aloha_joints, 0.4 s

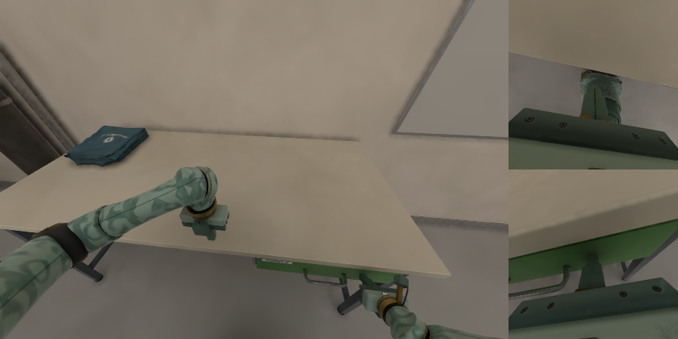R joints 45 61 -108 100 -23 -56 141, 399 -345 726, 77 2 -63, 2 -100 -1, 0. L joints 52 38 -56 121 115 -139 122, 383 166 934, 0 0 -100, 0 -100 0, 0. Torso joints 354. Base. Head 7 40. Camera 144 10 1401, 76 9 -64, 12 -99 0
[0.905, 0.659, -0.983, 2.112, 2.013, -2.434, 2.127, 0.00, 0.786, 1.065, -1.879, 1.746, -0.404, -0.973, 2.468, 0.00, 0.354, 0.000, 0.000, 0.000, 0.122, 0.699]

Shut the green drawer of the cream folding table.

[0.905, 0.657, -0.982, 2.107, 2.012, -2.435, 2.125, 0.04, 0.793, 1.054, -1.873, 1.727, -0.400, -0.962, 2.463, 0.00, 0.355, 0.000, 0.000, 0.000, 0.125, 0.699]
